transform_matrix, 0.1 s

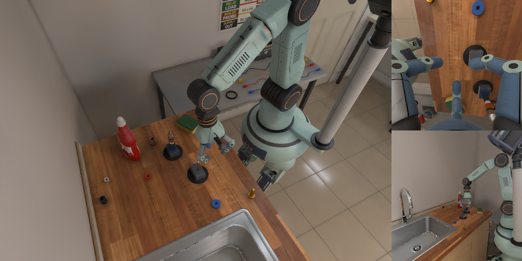R 344 24 138, -6 17 -98, 72 -67 -17, 49, tips 0 -35 137, 28 16 133, -27 16 133. Base. Camera 693 372 834, -40 -51 -76, -79 62 0
matrix: 0.689 0.722 -0.062 0.344 0.720 -0.672 0.174 0.024 0.084 -0.165 -0.983 0.138; gripper: 0.049; thumb: 0.000 -0.035 0.137; index: 0.028 0.016 0.133; middle: -0.027 0.016 0.133
base: 0.000 0.000 0.000

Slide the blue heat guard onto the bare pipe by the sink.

matrix: 0.736 0.666 0.121 0.371 0.667 -0.744 0.041 0.047 0.117 0.051 -0.992 0.145; gripper: 0.026; thumb: 0.000 -0.028 0.136; index: 0.020 0.012 0.129; middle: -0.020 0.012 0.129
